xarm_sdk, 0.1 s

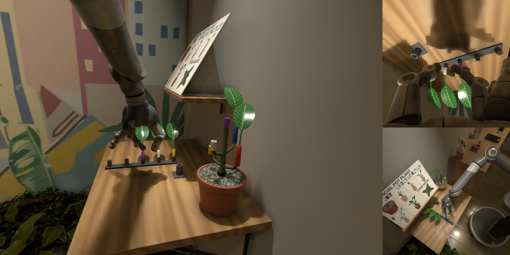R 485 485 113, 12 31 -94, -98 21 -6, 22, tips 0 -24 176, 30 124 157, 0 22 178, -30 123 159. Camera 639 -162 368, 0 96 -26, 100 1 5
arm.set_servo_cartesian([485.5, 485.4, 113.2, -176.5, 18.9, -101.2])
arm.set_gripper_position(124)
arm.move_thumb(0.0, -23.8, 175.8)
arm.move_index(30.3, 124.3, 157.1)
arm.move_middle(0.0, 21.7, 178.2)
arm.move_ring(-30.3, 122.8, 158.8)

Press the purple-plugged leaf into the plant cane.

arm.set_servo_cartesian([458.7, 518.0, 89.0, -178.8, 19.6, -100.7])
arm.move_thumb(0.0, -24.2, 175.8)
arm.move_index(30.3, 124.6, 156.8)
arm.move_middle(0.0, 21.4, 178.2)
arm.move_ring(-30.3, 125.0, 156.6)
